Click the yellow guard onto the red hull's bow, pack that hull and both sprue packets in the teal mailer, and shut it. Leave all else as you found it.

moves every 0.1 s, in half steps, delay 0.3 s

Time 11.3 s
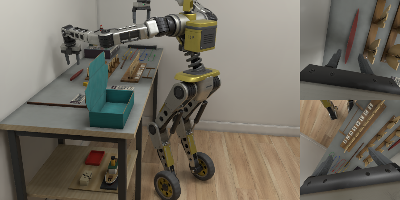C521 R489577805500600500426500432110e554533833 L386634743504597526599500487052e444584689

hold
L504532531500502500500e498510520
L507568558500504500500e496522543
L505584551500504500500
L501580523
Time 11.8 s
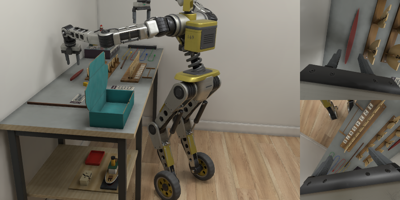C521 R489578805500600500426500432110e554533833 L386635744503597526599500487052e444584691

L502560507
L501536501
L500516500
L499504499500500500460
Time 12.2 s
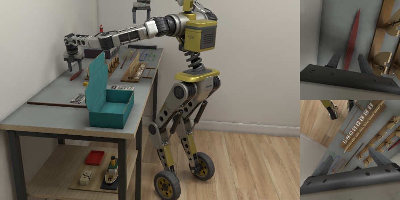C521 R489578805500600500426500432110e554533834 L387651753504597525599500485052e444589698

L500500500500500500460
L500502500500500500460
L500502500500500500479
hold
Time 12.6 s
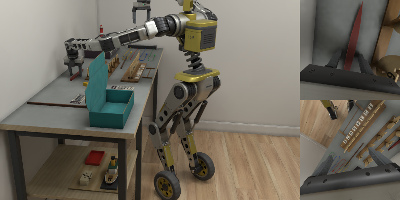C521 R489578805500600500427500432110e554533834 L387655753504597525599500485028e444591699

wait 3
L500476500
L500444500
L500414500
L500398500
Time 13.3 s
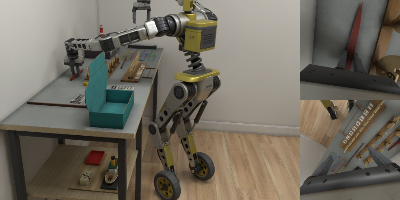C521 R489578805500600500426500432110e554533834 L387655753504597525599500485021e444591698

L500390500
L500390500
L500390500e494454500
L500390500e495458509
